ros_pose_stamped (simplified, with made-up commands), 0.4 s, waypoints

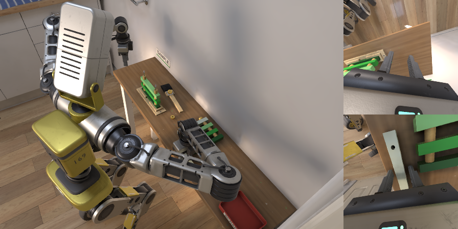R 290 -264 16, 0 0 -100, 96 -28 0, 40. L 461 304 141, 0 0 -100, 72 69 0, 38. Base. Camera -201 -595 973, 50 43 -76, 67 -74 2
right_pose: {position: {x: 0.2899, y: -0.2642, z: 0.0155}, orientation: {x: 0.800, y: 0.601, z: -0.002, w: 0.000}}
right_gripper: {position: 0.0399}
left_pose: {position: {x: 0.4608, y: 0.3039, z: 0.1407}, orientation: {x: -0.394, y: -0.919, z: 0.001, w: 0.001}}
left_gripper: {position: 0.0379}
base: {forward: 0.0000, left: 0.0000, turn_left: 0.000}

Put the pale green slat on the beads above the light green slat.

right_pose: {position: {x: 0.2898, y: -0.2642, z: 0.0154}, orientation: {x: 0.800, y: 0.601, z: -0.002, w: 0.001}}
right_gripper: {position: 0.0000}
left_pose: {position: {x: 0.4606, y: 0.3038, z: 0.1404}, orientation: {x: -0.394, y: -0.919, z: 0.001, w: 0.001}}
base: {forward: -0.0001, left: 0.0000, turn_left: 0.000}
